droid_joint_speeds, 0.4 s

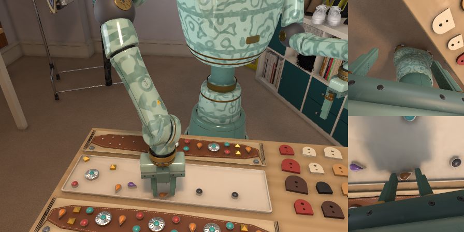R joints 63 57 -115 70 -101 43 -149, 377 -467 25, 0 0 -100, 43 90 0, 37. L joints 14 -4 -9 93 46 -131 57, 408 172 101, 0 0 -100, 0 -100 0, 110. Torso joints 448. Base. Camera 845 -683 628, -73 39 -57, 48 88 -1

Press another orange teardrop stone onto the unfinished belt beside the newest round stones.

[-0.02, -0.02, 0.00, -0.04, 0.02, 0.00, -0.01, 1.00, 0.00, 0.00, 0.00, 0.00, 0.00, 0.00, 0.00, 0.00, 0.000, 0.000, 0.000, 0.000]
